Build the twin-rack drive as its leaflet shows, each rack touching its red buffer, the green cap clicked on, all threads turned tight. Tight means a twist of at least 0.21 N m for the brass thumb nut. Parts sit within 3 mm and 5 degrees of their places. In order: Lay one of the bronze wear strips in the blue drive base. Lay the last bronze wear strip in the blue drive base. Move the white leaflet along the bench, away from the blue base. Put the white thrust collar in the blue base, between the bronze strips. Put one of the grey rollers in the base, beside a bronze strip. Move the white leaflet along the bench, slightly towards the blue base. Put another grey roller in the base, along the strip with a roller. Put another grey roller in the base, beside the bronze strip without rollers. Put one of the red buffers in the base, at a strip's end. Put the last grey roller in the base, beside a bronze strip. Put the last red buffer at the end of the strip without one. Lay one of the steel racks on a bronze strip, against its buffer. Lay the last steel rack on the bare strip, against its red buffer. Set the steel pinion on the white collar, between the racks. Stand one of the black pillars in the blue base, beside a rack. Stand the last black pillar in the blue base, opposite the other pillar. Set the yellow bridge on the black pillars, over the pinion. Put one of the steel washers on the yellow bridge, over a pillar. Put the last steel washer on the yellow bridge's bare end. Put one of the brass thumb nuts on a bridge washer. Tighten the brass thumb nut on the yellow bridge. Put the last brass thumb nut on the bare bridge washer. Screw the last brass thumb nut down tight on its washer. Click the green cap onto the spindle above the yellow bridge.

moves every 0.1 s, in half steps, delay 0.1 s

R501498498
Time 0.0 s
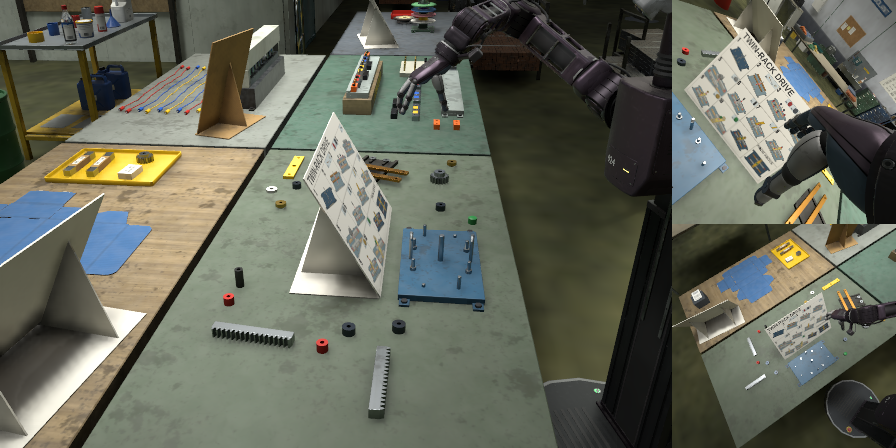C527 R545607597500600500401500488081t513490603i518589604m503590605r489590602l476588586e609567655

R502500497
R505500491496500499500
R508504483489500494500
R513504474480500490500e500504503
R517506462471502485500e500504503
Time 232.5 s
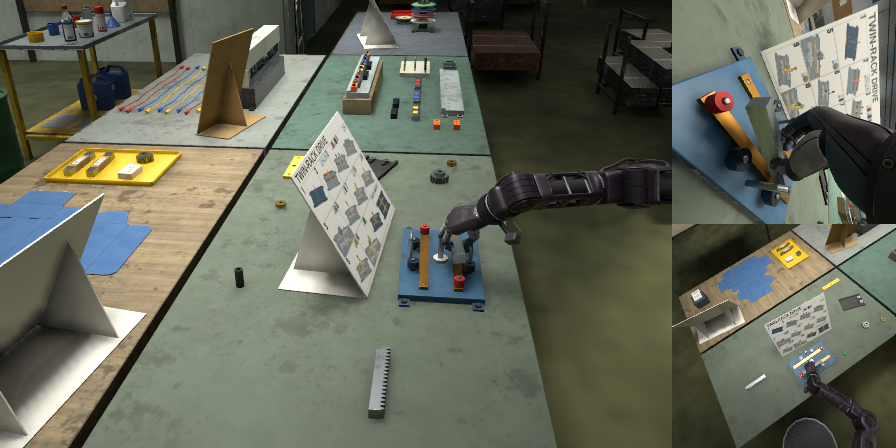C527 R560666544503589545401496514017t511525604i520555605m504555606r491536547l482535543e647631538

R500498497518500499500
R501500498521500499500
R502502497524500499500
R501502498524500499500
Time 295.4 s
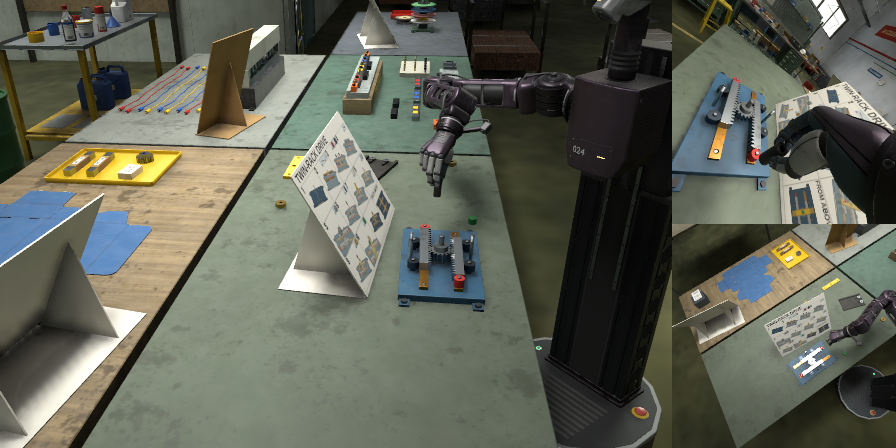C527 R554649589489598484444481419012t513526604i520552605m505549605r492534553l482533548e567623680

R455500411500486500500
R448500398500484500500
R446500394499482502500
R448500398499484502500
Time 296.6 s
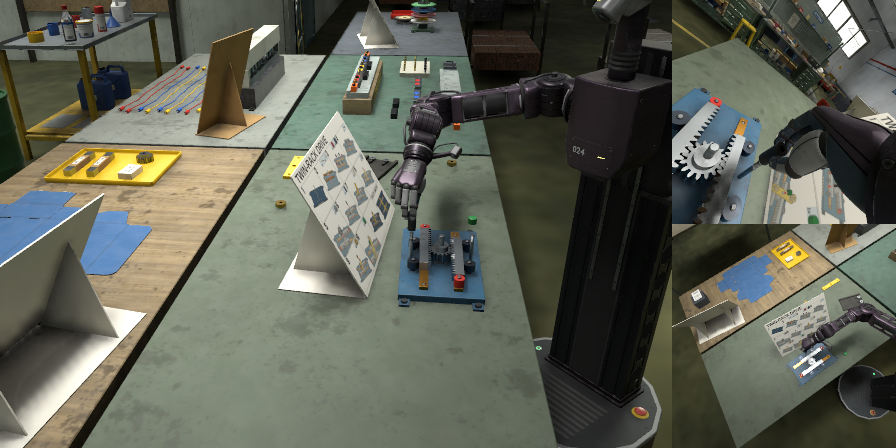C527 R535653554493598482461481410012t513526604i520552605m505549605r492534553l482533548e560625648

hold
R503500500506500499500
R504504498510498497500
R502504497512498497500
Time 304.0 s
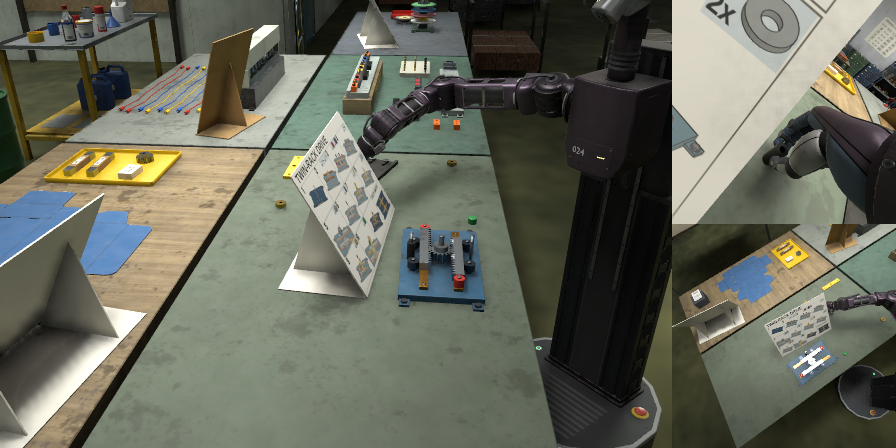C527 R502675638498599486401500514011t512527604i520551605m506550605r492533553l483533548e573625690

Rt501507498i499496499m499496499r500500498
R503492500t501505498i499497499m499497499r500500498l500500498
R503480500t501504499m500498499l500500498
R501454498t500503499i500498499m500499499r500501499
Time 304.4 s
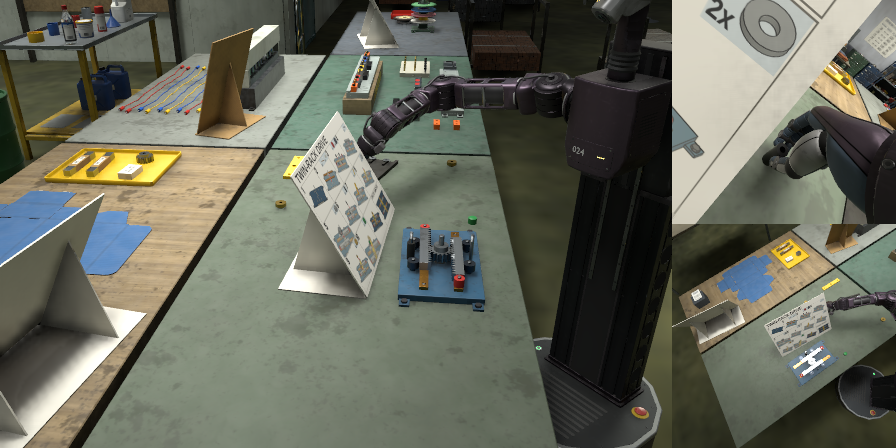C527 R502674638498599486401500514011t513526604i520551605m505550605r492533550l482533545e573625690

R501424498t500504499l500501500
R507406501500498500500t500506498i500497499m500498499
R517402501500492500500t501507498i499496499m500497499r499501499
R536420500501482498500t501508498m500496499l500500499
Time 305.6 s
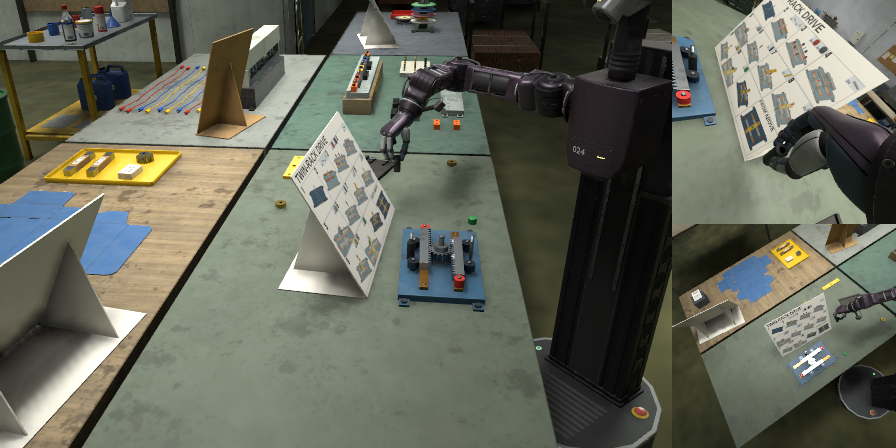C527 R539650624507599489417499445012t513526604i520551605m505550605r491535549l482534544e583616703

R576502384500446497500t500505499i500498500m500499500e448510444
R567500380500450497500t501507498i499496499m500498499l500500501
R559500376498454499500t501506498r500500499l500500499
R553500374498458499500t501505499m500497499
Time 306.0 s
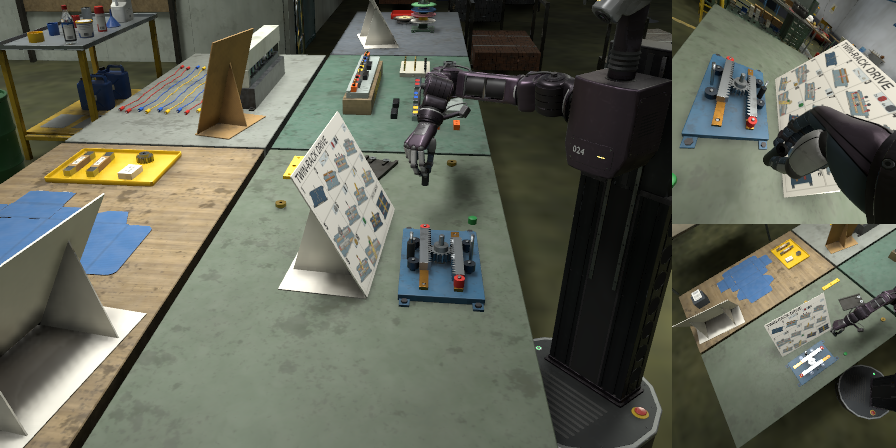C527 R553650601511599492441500420011t512527604i520551605m505550605r491535550l482534546e571619689

R549500370498462499500t501504499m500498500
R544500369500462500500t501505499
R542500370499464502500
R538500372499468502500t500505499i500497499r500500501e474504381
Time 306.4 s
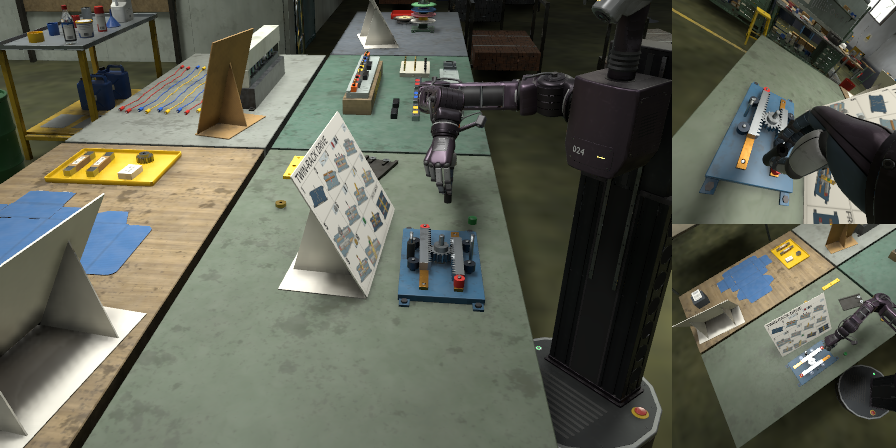C527 R561650576513599496464501407011t512526604i520550605m505550605r492535550l482534545e562623665

R535500375497470500500t500504499l500500501
R530498388500472500500t500503499i500498499
R524500412500478500500m500499500r500500501l500500501
R517504440499486502500t501502500r500500502l500500501
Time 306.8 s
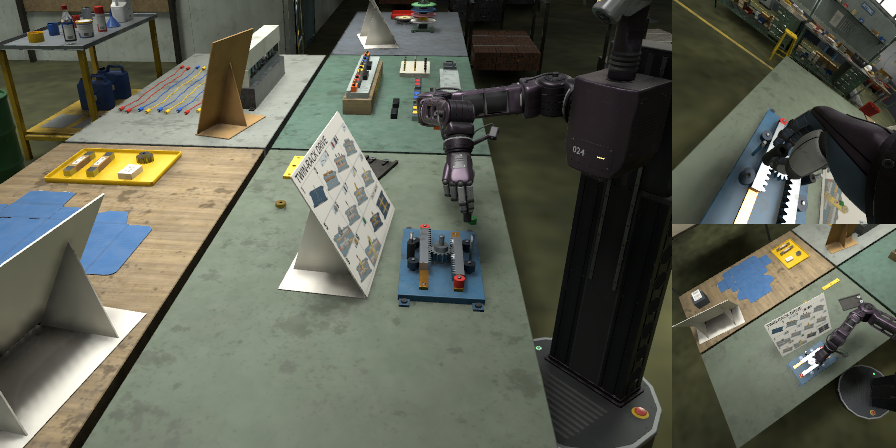C527 R567650554514599499482501402012t512526604i520550605m505550605r492535551l482534546e560623642

R510514467497492500500t501504499
R506516487t501505499i499497500m500498499
Rt501504499i499498500
Rr500500499
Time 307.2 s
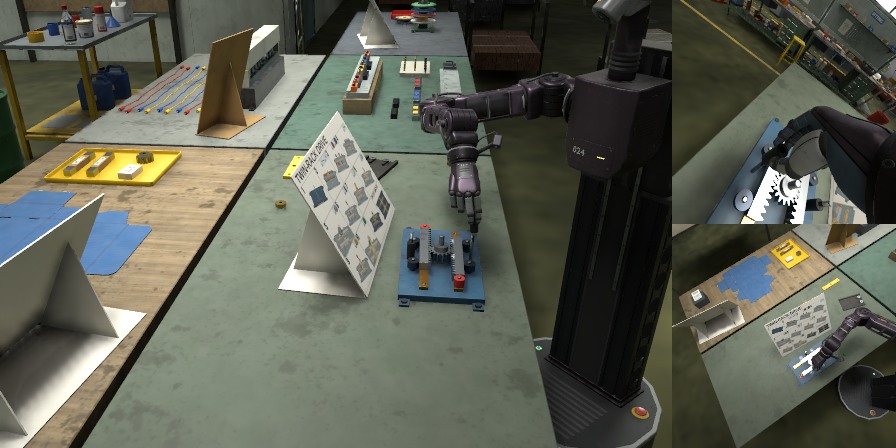C527 R568652549514599498486500401012t512526604i520551606m505550605r492535552l482534547e561624638

Rt501503499m500499499
Rt500502500r500499500l501499501
Ri500498499r500500501
Rm500499500
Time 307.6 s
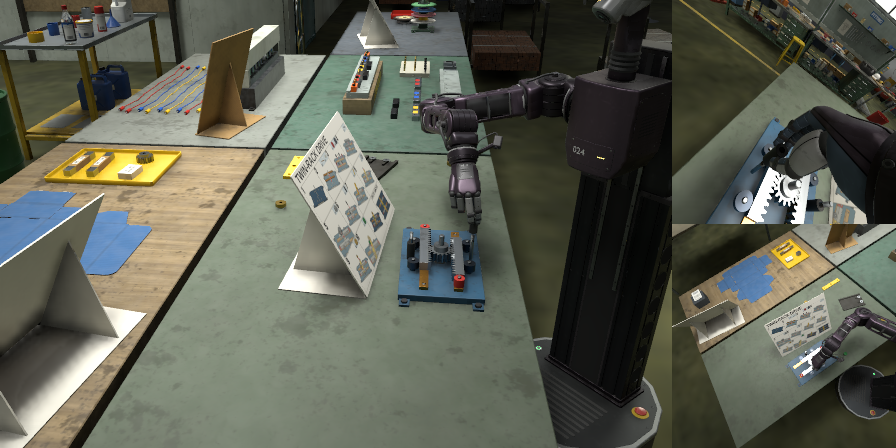C527 R568652549514599498486500401012t512525605i520550605m505550605r492534552l482533547e561624638

R503500500r500500501
R502500501
Rl500500501
Rt500502499i500499500r500500501
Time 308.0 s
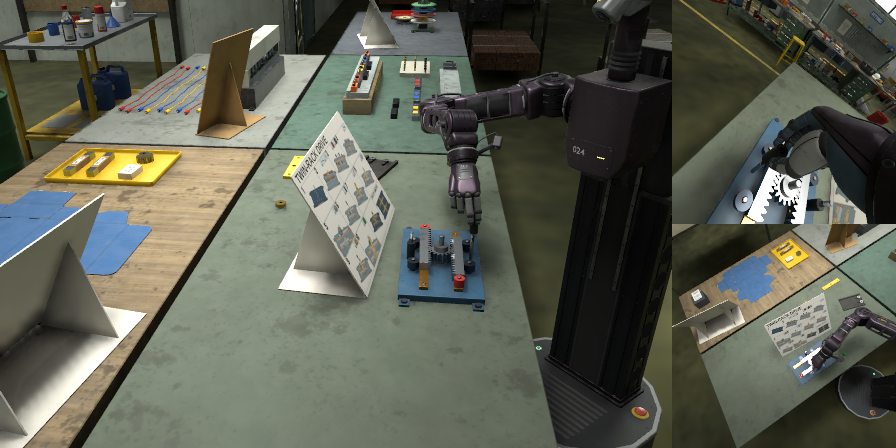C527 R568653549514599498486500401012t512525605i520550605m505550605r492534553l482533548e561624639

hold
hold
R504502498502500504500t501502500
R505504497504500508500t501503500
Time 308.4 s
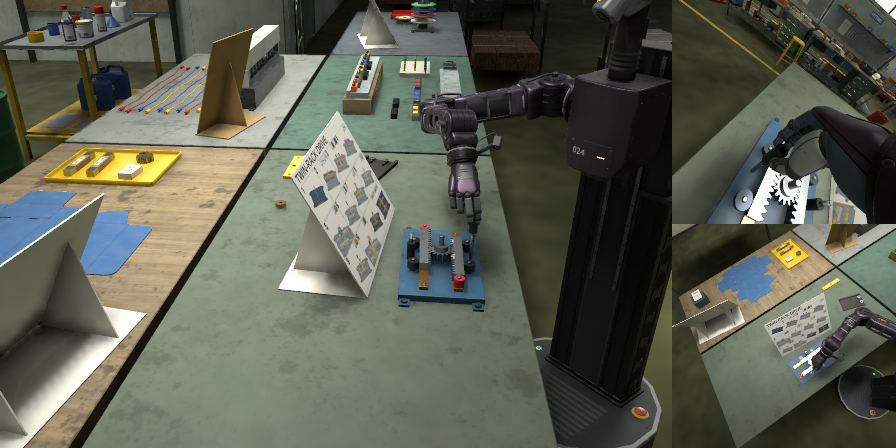C527 R568653549514599498486500401012t512525604i520551606m505550605r492534554l482533549e561624639

R505504497505500509500t501504499i499498499
R507504498505500509500t500503499
R504506498
R504508498
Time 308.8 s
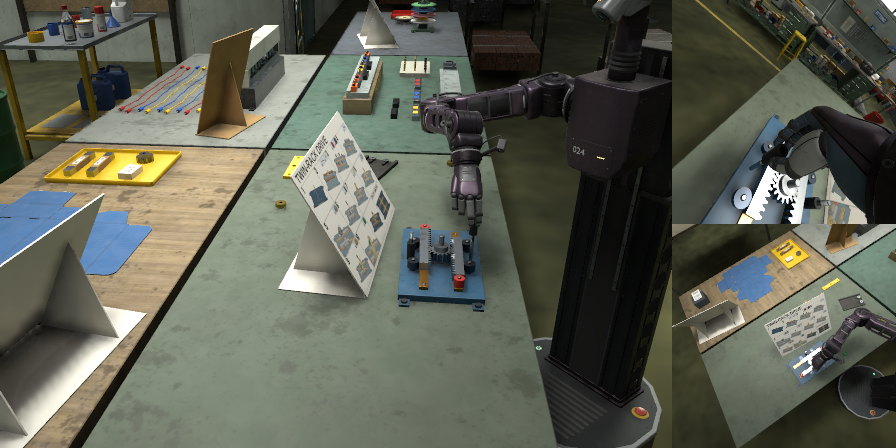C527 R568654549508600501486502401012t512526604i520550605m505550605r492534554l482533549e561624637

R503508500t501504500r500500499
R503508500t501505499l500500499
Rr500500498
Rt500504499
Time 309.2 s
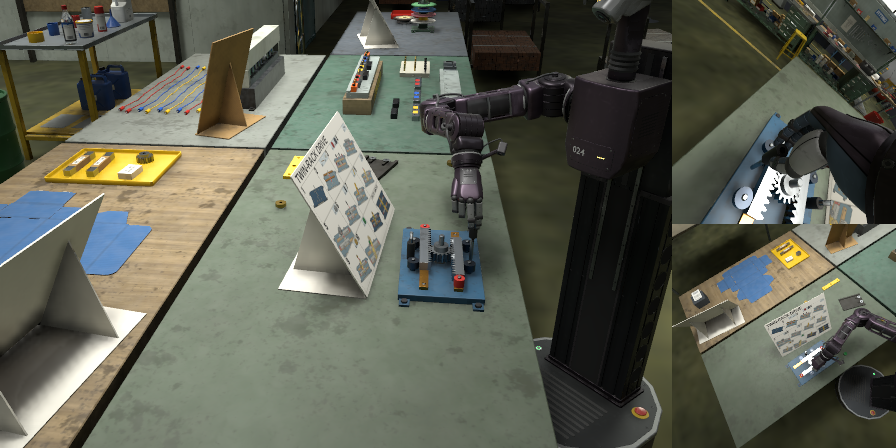C527 R568656549508600501486502401012t513526605i520551605m505550605r492534553l482533548e561624637

Rt500502500
Rr500500501
Ri500498500
R503504500t500502499i500499500l500500501
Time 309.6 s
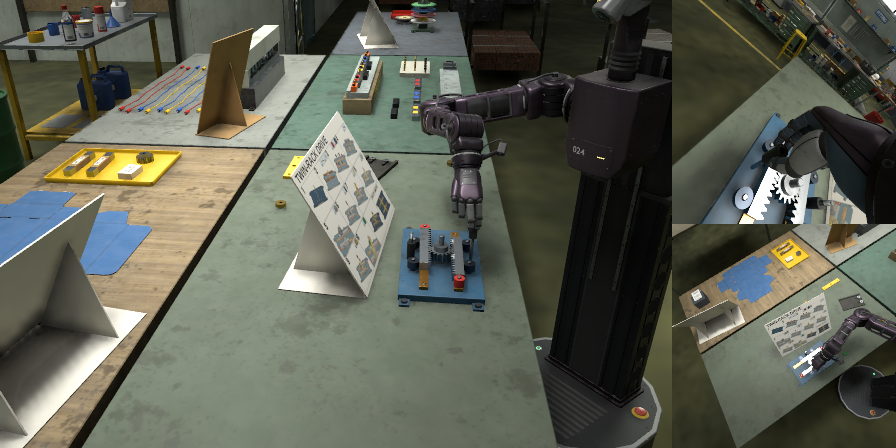C527 R568656549508600501486502401012t512526605i520551605m505550605r492534552l482533548e561624637

R503514500r500500501
R503524500
R503530500499500502500r500500501
R503534500
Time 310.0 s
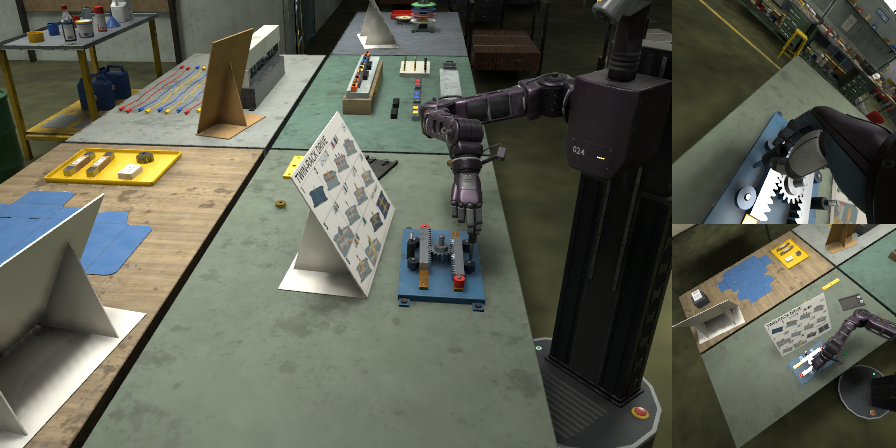C527 R568660549508600501486502401012t512526605i520551605m505550605r492534554l482533549e561627637

R503536500499500502500
R503536500
R502536501499500502500
R503532500t500501500m500499500
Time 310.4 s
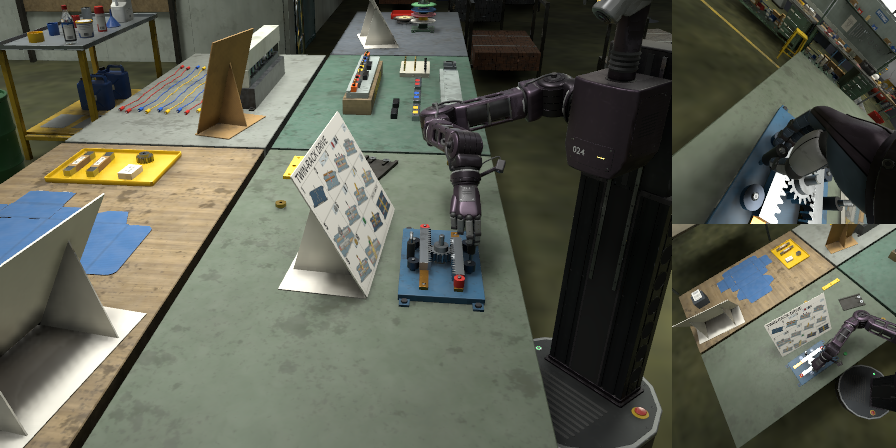C527 R568667549507600500486501401012t512525605i520551605m505550605r492534554l482533549e562631638

R503530500t500501500i500501500m500501500e502510504
R501522498t500498500i500502500m500502500
R501510498499500502500t500496500i500504500m500505500
R503502500t500491500i500509500m500510500
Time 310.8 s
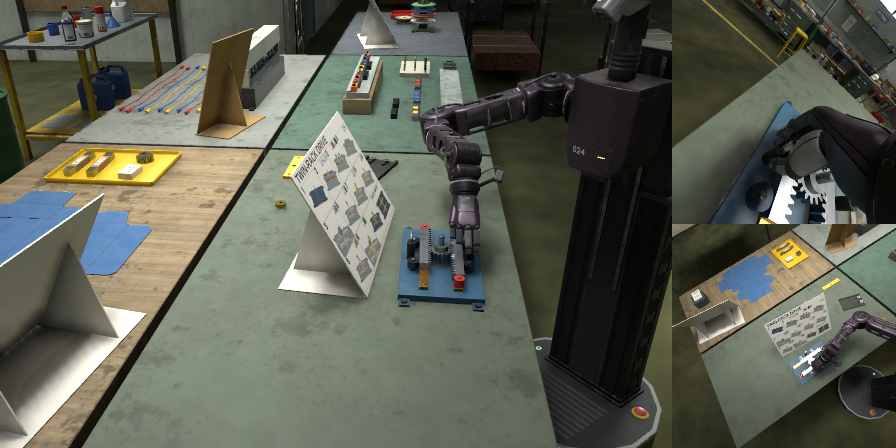C527 R568672549506600500486501401017t512523605i520553605m505553605r492534554l482533549e562633639

Rt500494500m500508500r500500501l500500501
hold
hold
Rt501500500l501500501
R503496500
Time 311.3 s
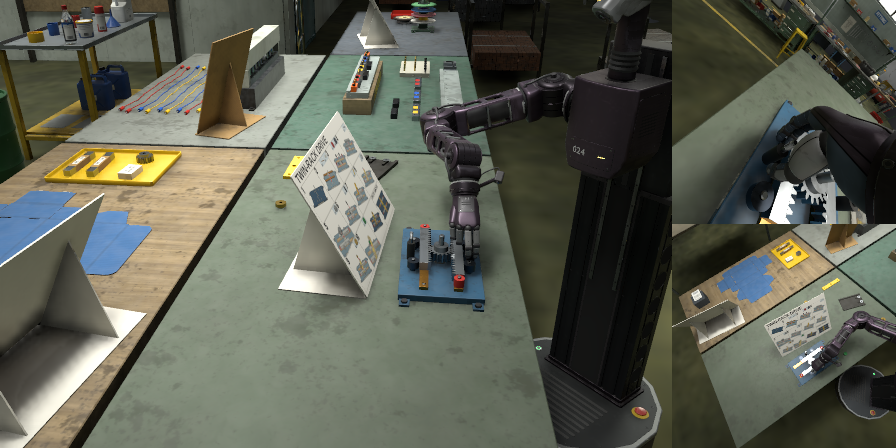C527 R568672549506600500486501401031t512517605i520561605m505561605r492534555l482533550e562633639

R503486500
R503470500
R501446506500502500500
R499428514499506502500
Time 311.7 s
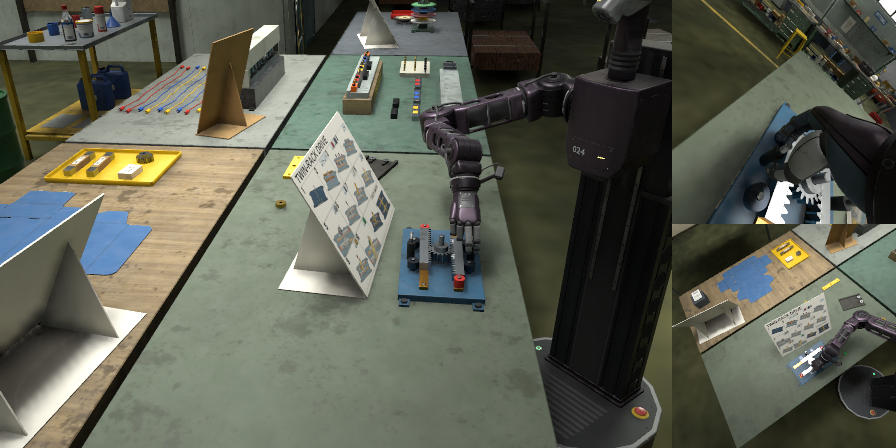C527 R568666549506600500485501401030t513518605i520561605m505561605r492534555l482533550e561630639

R494436536499514502500
R490454558498522503500
R482476588496532502500
R477492609493542502500
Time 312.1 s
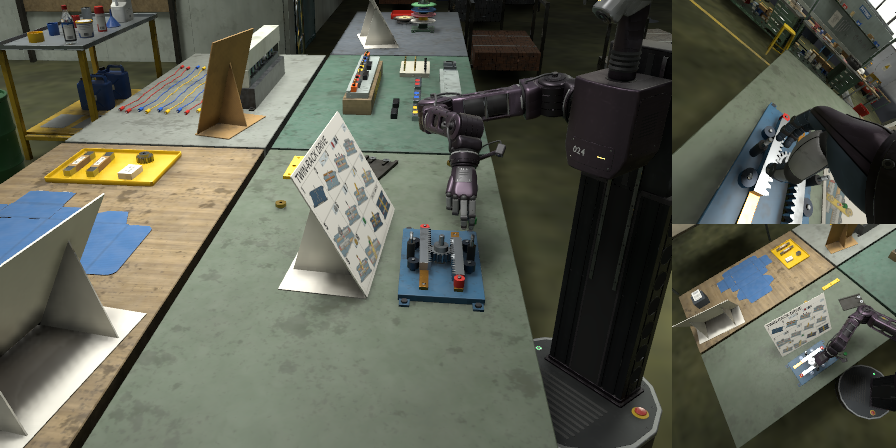C527 R566656560504600497472498404030t513518605i520561605m505561605r492534555l482533550e560626650

R473500624492548504500e517494628
R474500630493550505500
R473500631495550506500
R474500630495550506500
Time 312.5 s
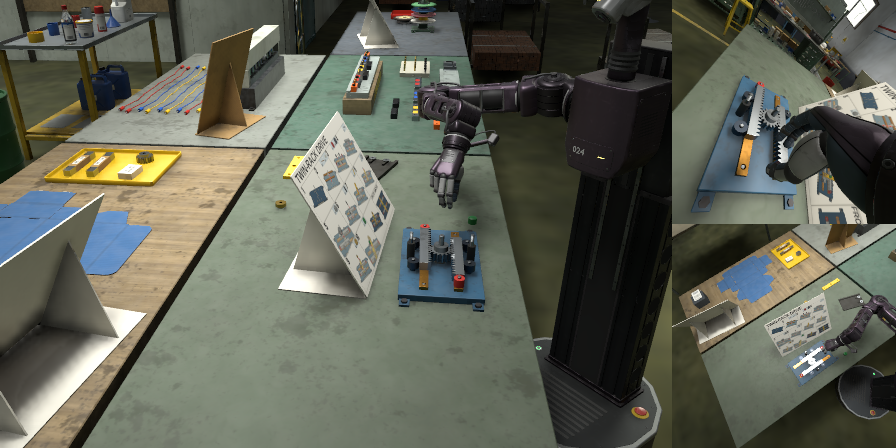C527 R560656585499600490442491419030t513518605i520561605m505561605r492534555l482533550e565624675

R471500630497550508500
R470500632497550508500
R464500627497550508500
R458500625497550508500
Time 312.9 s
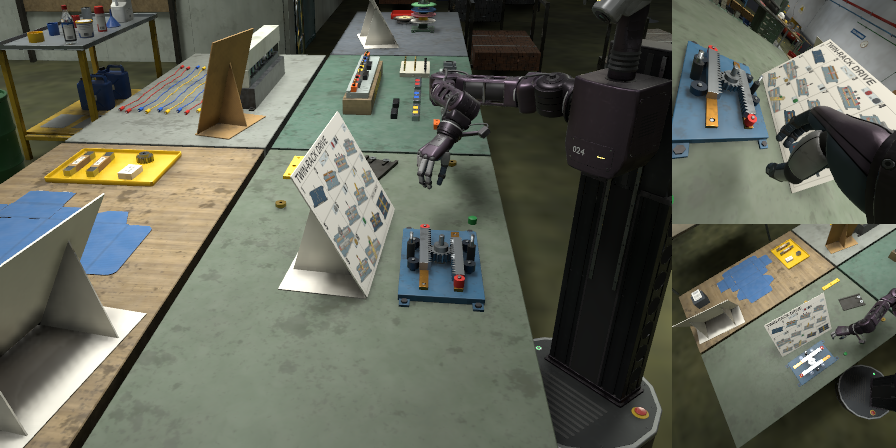C527 R554656608491599489421486441030t513518605i520561605m505561605r492534555l482533550e574622692

R447500619499548507500
R435500614501548508500
R424500606501546508500
R418500598501544508500
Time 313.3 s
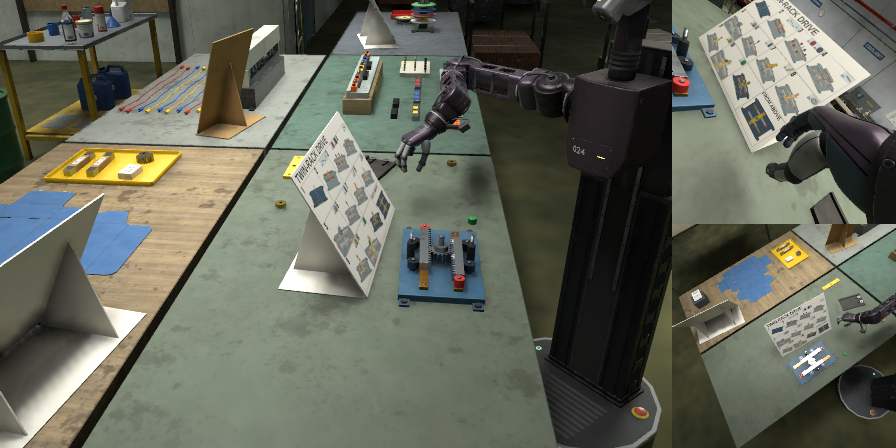C527 R542656632483598491407481470030t513518605i520561605m505561605r492534555l482533550e588616708

R409500593501542508500
R404500590501542508500
R402500586501542508500
R400500584502542507500
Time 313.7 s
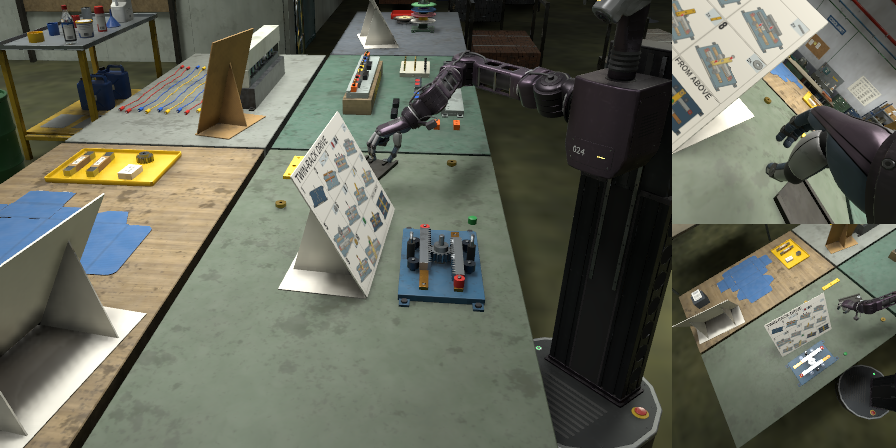C527 R521656653475597498403475501030t513518605i520561605m505561605r492534555l482533550e592613711

R400500584504540508500
R400500582504540508500
R399500583504542508500
R400500582504542508500
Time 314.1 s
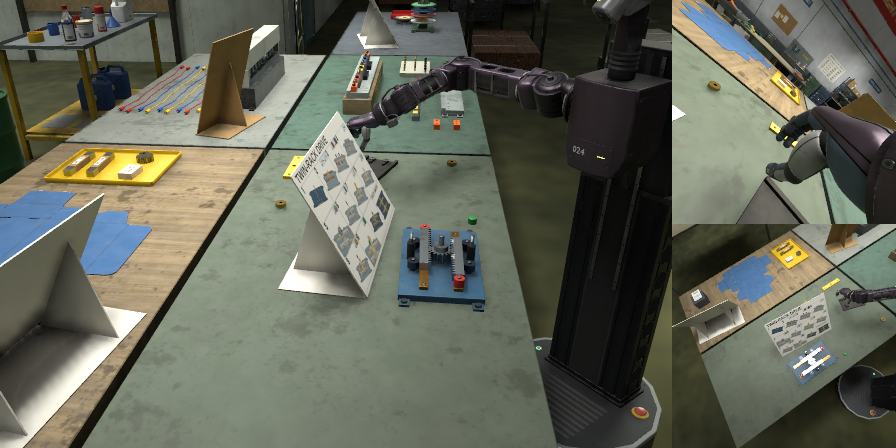C527 R501657671472596507408471528030t513518605i520561605m505561605r492534555l482533550e586617706

R400500584507540508500e450522453
R401500580507540508500e446520439
R413496569505536507500
R428498555503530505500
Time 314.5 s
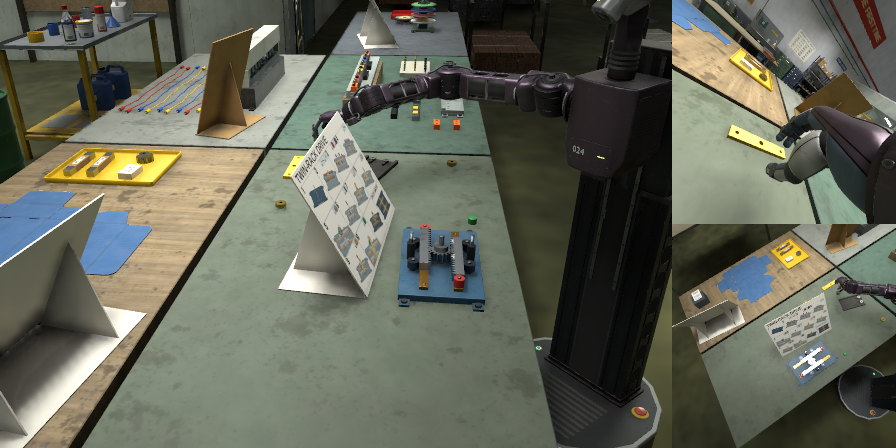C527 R482657688472594517420467550030t513518605i520561605m505561605r492534555l482533550e576621695

R450498537503520505500
R470498522505512504500
R485498509503506502500
hold
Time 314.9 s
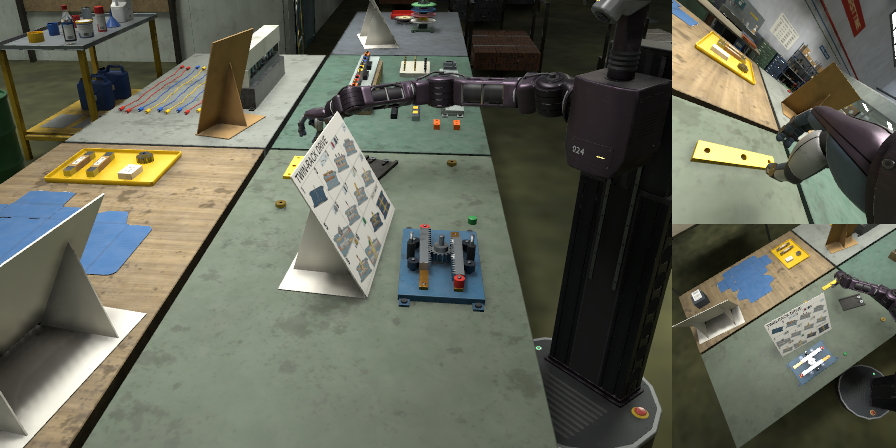C527 R474657694472594522426465558030t513518605i520561605m505561605r492534555l482533550e571623687

hold
hold
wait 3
R504498498
hold
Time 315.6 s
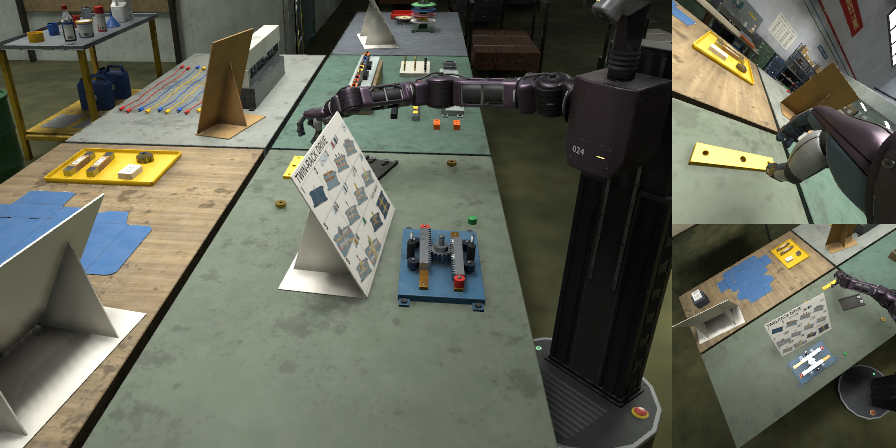C527 R474657694472593522427464558030t513518605i520561605m505561605r492534555l482533550e570623687

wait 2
Rt503502500i500503500m500501500
Rt524514498i501519499m500510502r500499506l500500501
Rt540531487i502538493m500530502r499506527l499500512
Rt538546473i501546484m499553490r495540544l493517533
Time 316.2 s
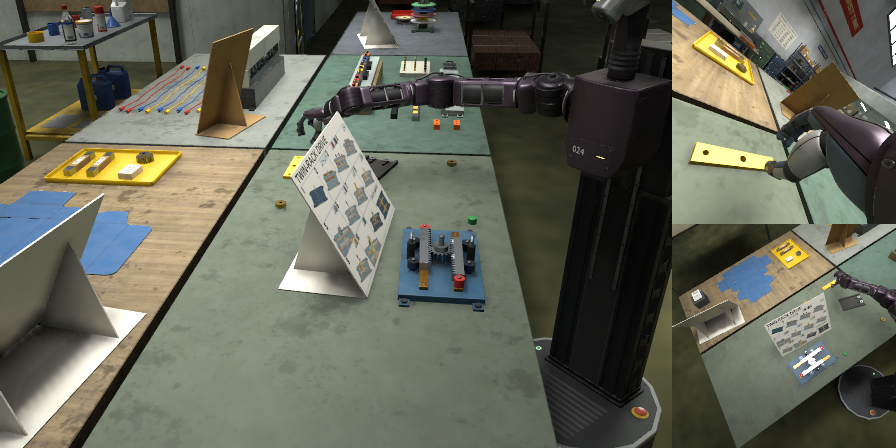C527 R474657694472593522427464558033t529525605i521573606m505567607r492533560l482533551e571623687

Rt515551464i501535481m498553480r495577527l485553530
Rt493542468i500519485r495575500l485565509
Rt487524482m499512490l488548489
Rt495507494i500502498m500501499
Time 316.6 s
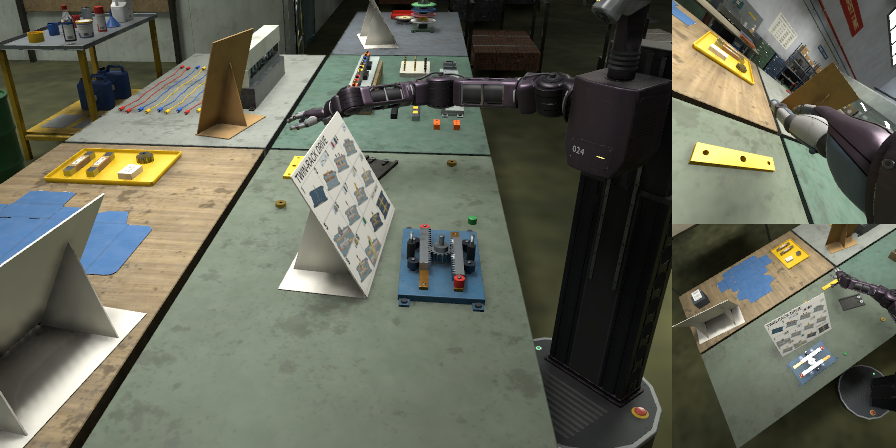C527 R474657694472593522427464558026t554582565i522616586m504625590r486610592l467590583e571623687

Rt498496506i501495505m500479513r500495503l498504496
Rt494490512i502485512m500432512r502455515l501485509
Rt487486514i502481514m501413478r505421492l511448509
Rt480485510m501438450r505429458l517435480
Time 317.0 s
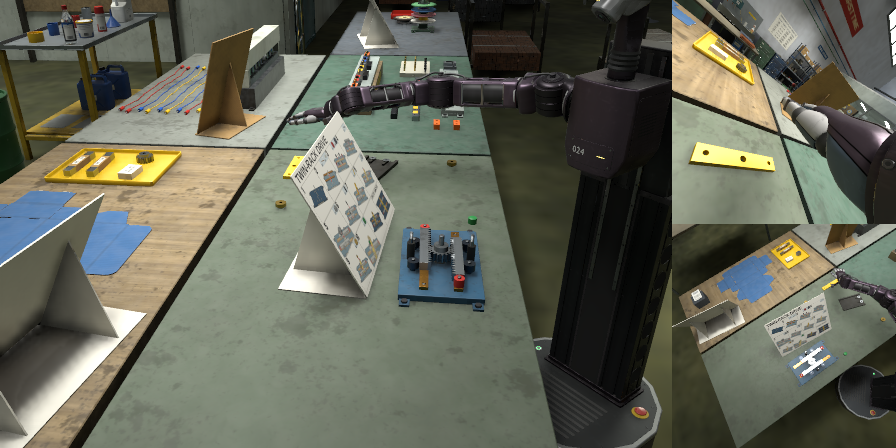C527 R474657694472593522427464558000t545579572i524607594m503575606r487586601l466589582e571623687

Rt486490505i501492504r503464453l513453463
Rt492494502i500493503l507486467
Rt497497500m500500494l502500485
Rt499498501r500501495l501501494
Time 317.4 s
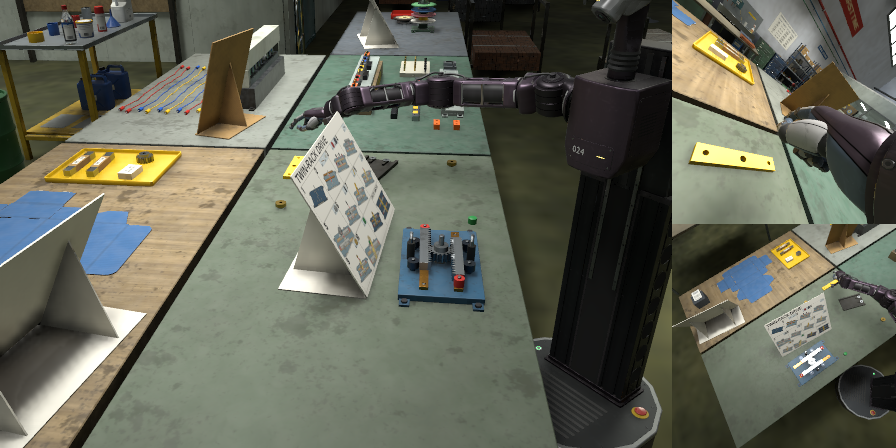C527 R474657694472593522427464558000t529568579i525595601m505534556r491531555l481531552e571623687

R502504497t500498500r500501496
R502512497t500499500
R503532500
R503554500r500500499
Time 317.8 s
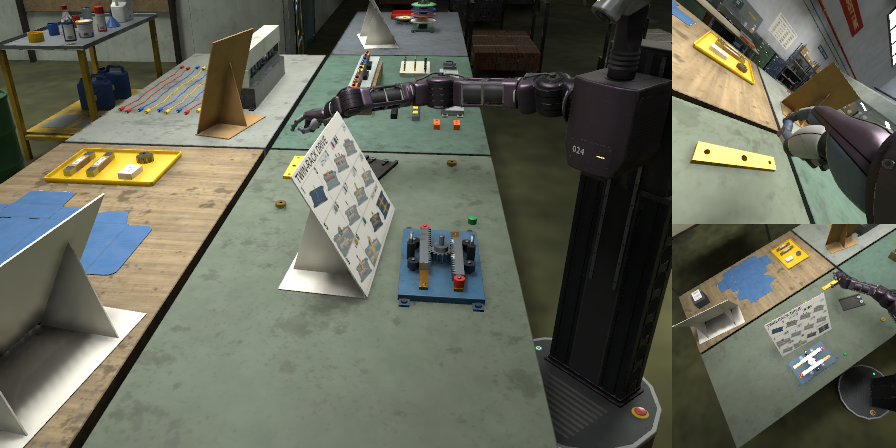C527 R474658694472593522427464558000t528565579i524592602m505533553r492531550l482532546e571624687

R503570500
R502576497
R502566497
R503546500
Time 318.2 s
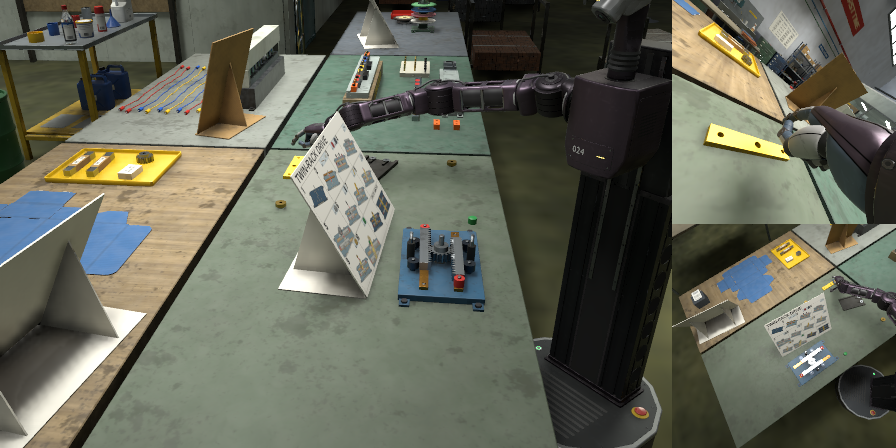C527 R474671694472593522427464558000t528565579i524592602m505533553r492531549l482532546e570628685

R503524500
hold
R504500498
hold
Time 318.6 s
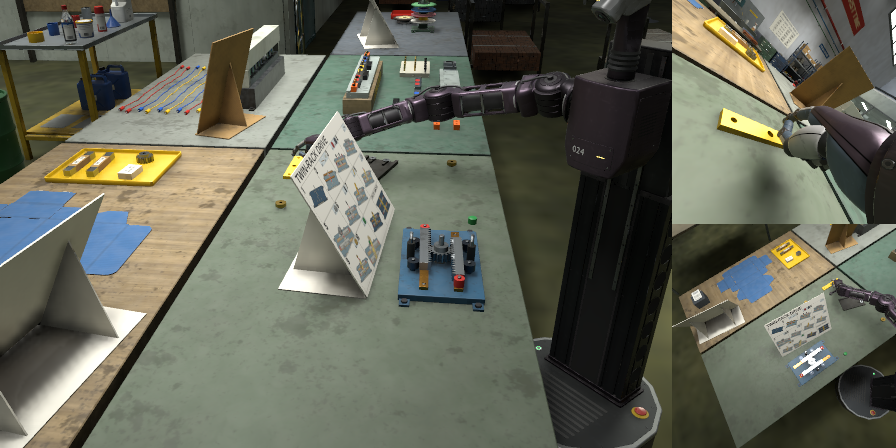C527 R474677694472593522427464558000t528565579i524592602m505533553r492531549l482532546e570631683

hold
R502508497
R504520495
R504526495
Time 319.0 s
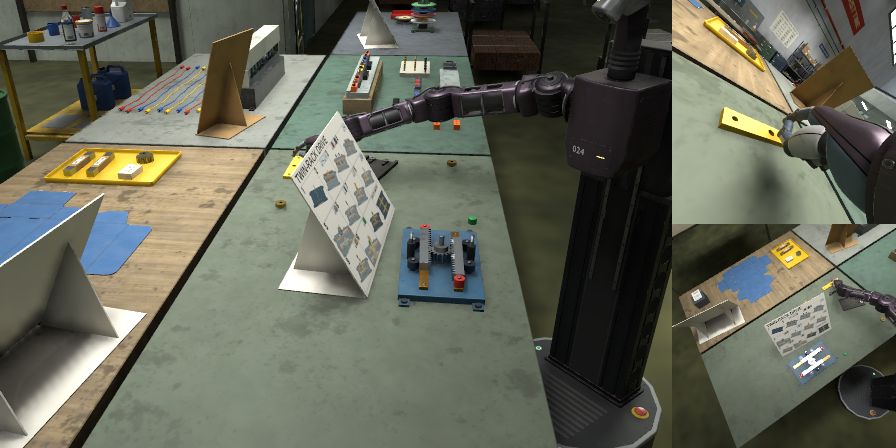C527 R474679693472593522427464558000t528565579i524592602m505533553r492531549l482532546e570632682

R502526497
R502524497
R504520498
R504516498
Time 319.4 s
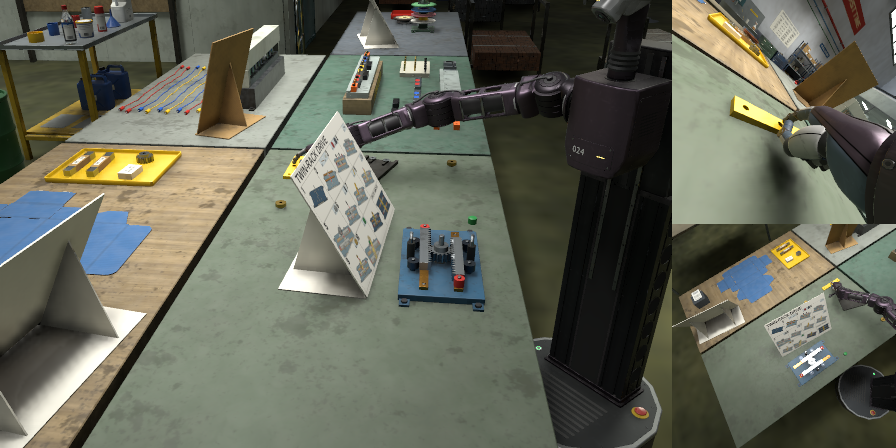C527 R474684693472593522427464558000t528565579i524592602m505533553r492531549l482532546e569634680

R504514498
R512508497
R524502496
R537498496
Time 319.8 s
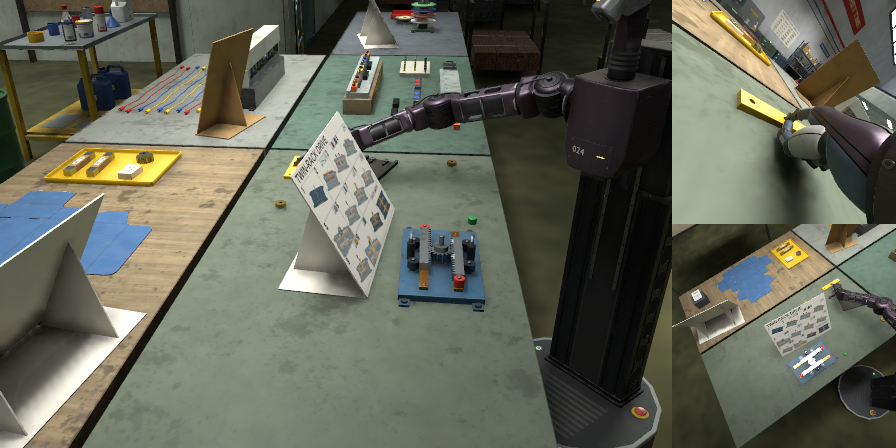C527 R476687693472593522427464558000t528565579i525593601m505533553r492531549l482532546e571635682

R543498493
R546498493i499498501
R543500493e520480536
R538500494
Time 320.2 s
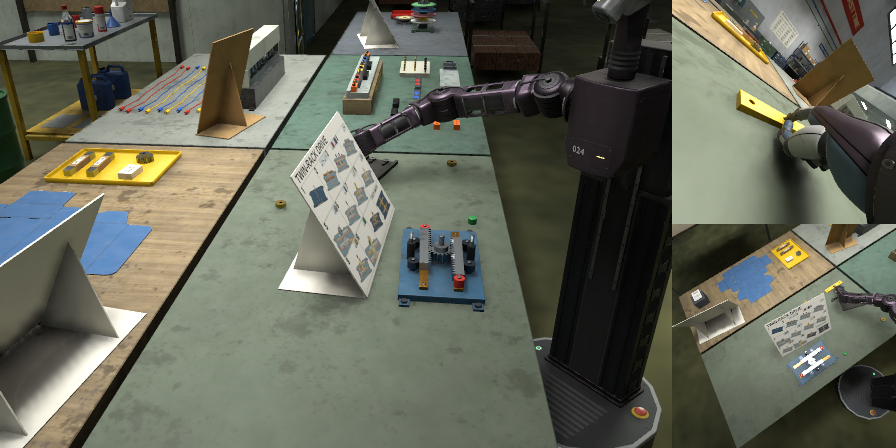C527 R483686692471593522427464558000t528565579i524593602m505533553r492531549l482532546e574633689

R532498495
R521488496
R508474499
R501460498i500499500
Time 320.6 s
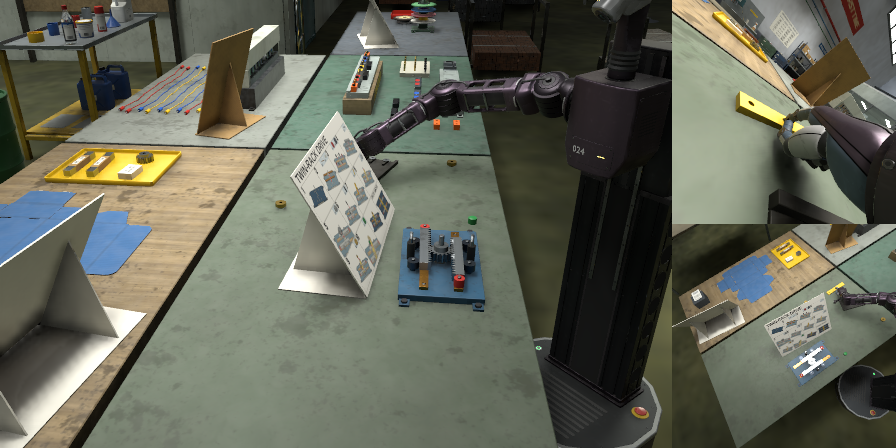C527 R488684691472593522427464558000t528565579i524592602m505533553r492531549l482532546e577629695

R501452498
R501454498i500501499
R503464500
R501480498
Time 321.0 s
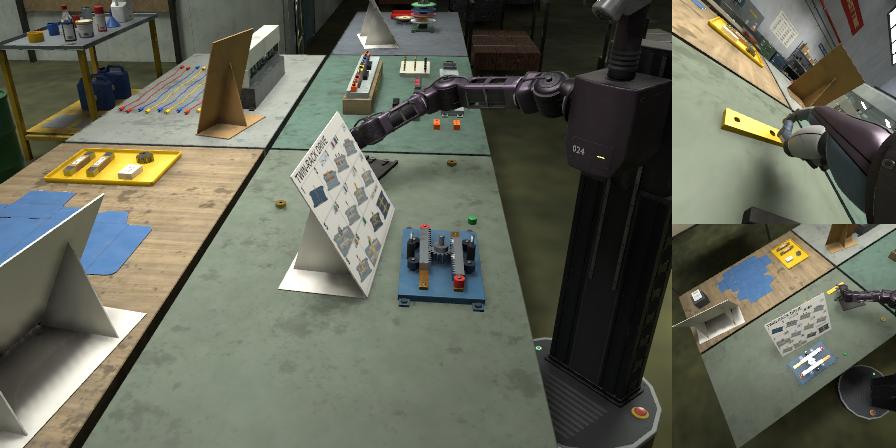C527 R488676691472593522427464558000t528565579i524592602m505533553r492531549l482532546e578626697

R501492498
hold
hold
R501486498
R501470498
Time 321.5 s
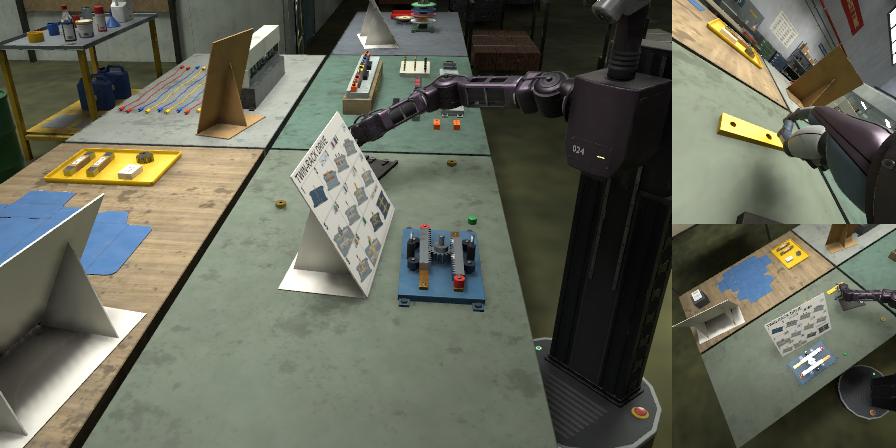C527 R488675691472593522427464558000t528565579i524592601m505533553r492531549l482532546e578626697

R500444497498496499500
R498424496497490495500
R493420489491480488500
R487432484489470481500
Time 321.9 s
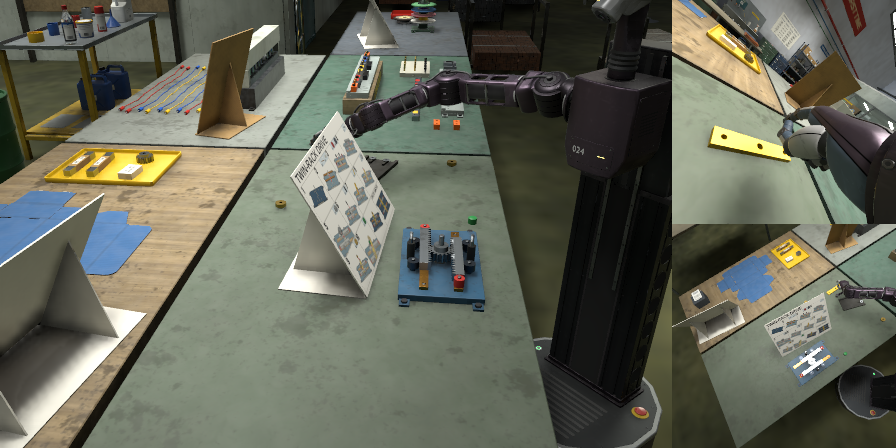C527 R488664690473594519423467555000t528565579i524592601m505533553r492531549l482532546e579622699

R480458480487458474500
R476478476485450470500
R476492476488452470500
R479496478493458474500
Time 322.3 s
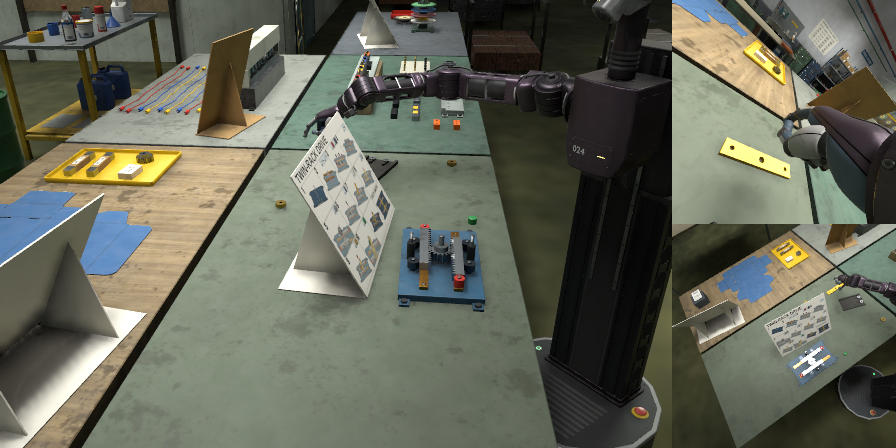C527 R484657686488599504406487532000t528565579i524592601m505533553r492531549l482532546e576620695

R486498482495470481500
R493498487497480488500
R499498494499490494500
hold
